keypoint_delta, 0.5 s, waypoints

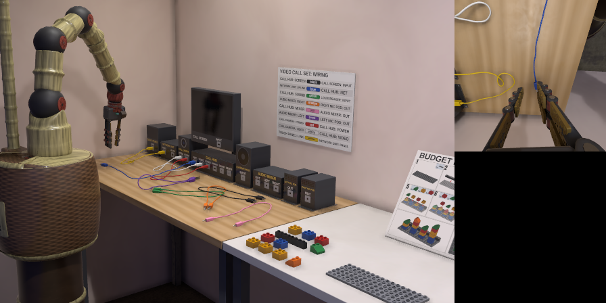R -541 529 2611, -12 98 15, -73 1 -68, 32. Base. Camera 1451, 0 21 98, 100 0 0

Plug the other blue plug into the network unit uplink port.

R467556511487501504495500484 B500500500
